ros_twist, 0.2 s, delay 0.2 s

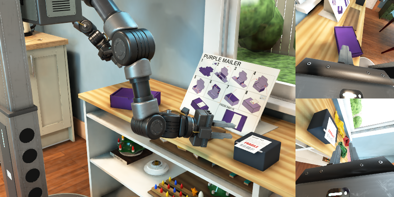R 294 -756 150, 83 -53 -18, 15 -9 98, 26. L 477 63 185, 8 -82 -57, -99 -11 0, 0. Base. Camera -579 -1349 634, 62 71 -34, 75 -66 -1

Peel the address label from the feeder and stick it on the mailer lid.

right_twist: {linear: {x: -0.001, y: 0.002, z: -0.091}, angular: {x: 0.00, y: 0.00, z: 0.00}}
right_gripper: {position: 0.026}
left_twist: {linear: {x: 0.001, y: -0.002, z: -0.092}, angular: {x: 0.00, y: 0.00, z: 0.00}}
left_gripper: {position: 0.000}
cmd_vel: {linear: {x: 0.000, y: 0.000}, angular: {z: 0.00}}
